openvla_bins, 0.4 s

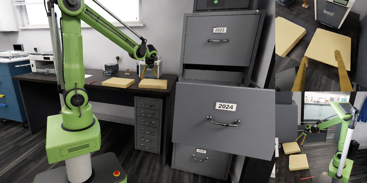R 90 -126 1319, 0 58 81, 94 -28 20, 96. Camera 1171, 0 -95 -32

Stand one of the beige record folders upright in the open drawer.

128 156 136 130 127 129 255
